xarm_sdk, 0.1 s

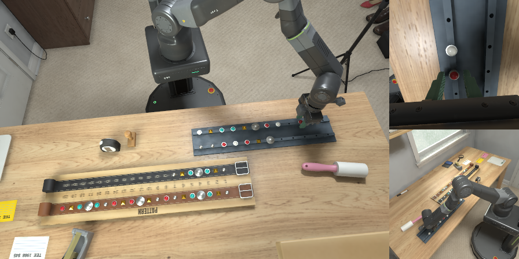R 503 425 34, 0 0 -100, 99 -12 0, 33. Base. Camera 870 -47 928, -43 5 -90, 21 98 -5
arm.set_servo_cartesian([502.8, 424.6, 34.2, -179.9, 0.1, 83.0])
arm.set_gripper_position(256)
base.move(0.0, 0.0, 0.0)

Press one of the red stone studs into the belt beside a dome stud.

arm.set_servo_cartesian([502.7, 424.6, 34.3, -179.9, 0.1, 83.0])
arm.set_gripper_position(1)
base.move(-0.1, 0.2, 0.0)
